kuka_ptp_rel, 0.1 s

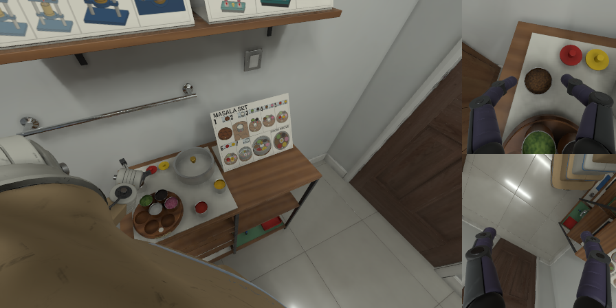R joints -13 139 18 120 -60 38 55, 302 -398 467, 0 0 -100, 0 100 0, 126, tips 0 -74 146, 0 74 147. L joints -23 14 22 95 21 -56 130, 209 625 86, 19 59 -78, 95 -30 0, 67, tips 0 42 146, 0 -42 146. Torso joints 672. Base. Head 33 49. Camera 78 43 758, 55 36 -76, 55 -84 0

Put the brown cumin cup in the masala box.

; hold
